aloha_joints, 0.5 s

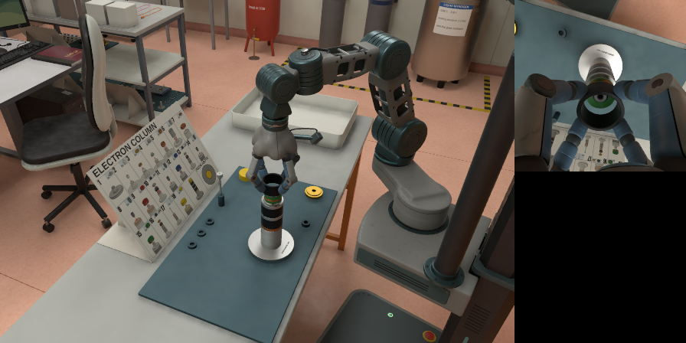R joints 38 -103 17 82 0 80 -9, 364 259 245, 0 0 -100, 28 96 0, 51, tips 0 -35 157, 36 0 157, 0 35 157, -35 0 157. Torso joints 566. Camera -106 949 890, 48 -64 -59, -80 -60 0
[0.667, -1.792, 0.302, 1.433, 0.005, 1.405, -0.165, 0.32, 0.000, -0.035, 0.157, 0.036, 0.000, 0.157, 0.000, 0.035, 0.157, -0.035, 0.000, 0.157, 0.566]

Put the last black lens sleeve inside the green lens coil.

[0.679, -1.803, 0.314, 1.466, 0.001, 1.361, -0.162, 0.23, 0.000, -0.023, 0.153, 0.018, 0.000, 0.150, 0.000, 0.018, 0.150, -0.018, 0.000, 0.150, 0.566]
